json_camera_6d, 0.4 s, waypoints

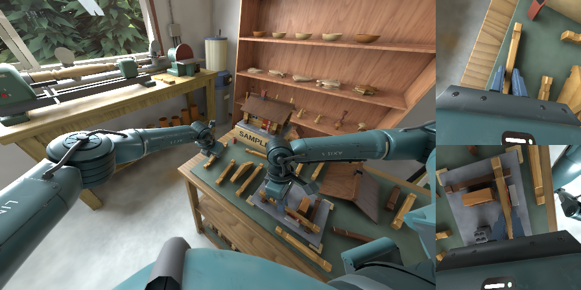R 212 197 474, 25 86 44, -66 49 -57, 14. L -9 42 678, 25 42 87, 85 33 -40, 17. Base. Camera 499, 0 -77 -64
{"right": {"position": [0.212, 0.197, 0.474], "rotation": [0.709, 0.148, -0.690, -0.659, 0.487, -0.573], "gripper": 0.014}, "left": {"position": [-0.009, 0.042, 0.678], "rotation": [0.460, -0.845, 0.272, 0.852, 0.334, -0.402], "gripper": 0.017}, "base": [0.000, 0.000, 0.000]}

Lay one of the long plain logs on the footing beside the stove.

{"right": {"position": [0.212, 0.198, 0.475], "rotation": [0.708, 0.142, -0.691, -0.660, 0.481, -0.577], "gripper": 0.029}, "left": {"position": [-0.009, 0.042, 0.678], "rotation": [0.467, -0.843, 0.269, 0.848, 0.340, -0.407], "gripper": 0.010}, "base": [0.000, 0.000, 0.001]}
